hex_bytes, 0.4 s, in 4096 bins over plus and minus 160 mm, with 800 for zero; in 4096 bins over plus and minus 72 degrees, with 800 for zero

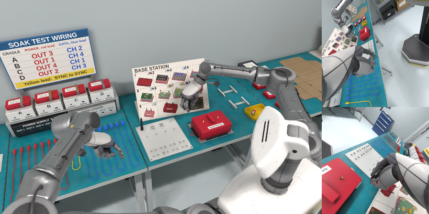R 139 883 1034, -1 100 1, -85 0 -53, 6, tips 17 40 134, 26 62 135, 6 61 135, -11 47 60. L -224 767 598, -12 99 -8, -80 -14 -59, 0, tips 27 -85 102, 31 -119 131, 6 -44 70, -11 -41 63. Base. Camera 998, -1 65 76, 100 1 0

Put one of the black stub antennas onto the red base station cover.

A515B67EF7FF805373FFF800800800800800800800800800800800800800800800800800800FFF800800800800800800800800800800800800800800800
